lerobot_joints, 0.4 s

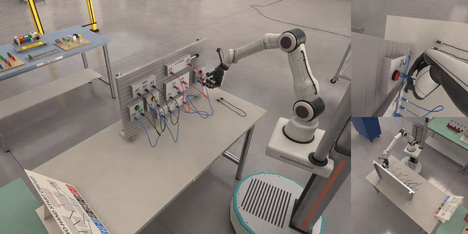R joints 23 27 100 29 39 62, 743 -143 179, 67 61 -42, -6 -52 -85, 0, tips 21 53 154, 26 79 157, 10 63 92, -14 60 82, -31 59 75. Torso joints 531. Base. Camera 130 1257 1093, 39 -68 -63, -86 -51 1
{"j1.pos": 23.2, "j2.pos": 27.4, "j3.pos": 100.1, "j4.pos": 29.2, "j5.pos": 39.3, "j6.pos": 61.8, "grip.pos": 0, "thumb_x.pos": 21.1, "thumb_y.pos": 53.1, "thumb_z.pos": 154.4, "index_x.pos": 25.9, "index_y.pos": 78.7, "index_z.pos": 156.7, "middle_x.pos": 9.6, "middle_y.pos": 63.2, "middle_z.pos": 91.8, "ring_x.pos": -14.3, "ring_y.pos": 60.4, "ring_z.pos": 81.8, "little_x.pos": -30.8, "little_y.pos": 58.7, "little_z.pos": 74.5, "t1.pos": 530.8, "forward.pos": 0.0, "left.pos": 0.0, "turn_left.pos": 0.0}

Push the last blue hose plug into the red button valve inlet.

{"j1.pos": 23.2, "j2.pos": 27.4, "j3.pos": 100.1, "j4.pos": 29.3, "j5.pos": 39.3, "j6.pos": 61.6, "grip.pos": 0, "thumb_x.pos": 27.0, "thumb_y.pos": 72.1, "thumb_z.pos": 144.4, "index_x.pos": 29.9, "index_y.pos": 60.7, "index_z.pos": 145.7, "middle_x.pos": 9.6, "middle_y.pos": 64.2, "middle_z.pos": 90.2, "ring_x.pos": -14.9, "ring_y.pos": 60.8, "ring_z.pos": 80.7, "little_x.pos": -30.2, "little_y.pos": 58.8, "little_z.pos": 73.2, "t1.pos": 530.8, "forward.pos": 0.0, "left.pos": 0.0, "turn_left.pos": 0.0}
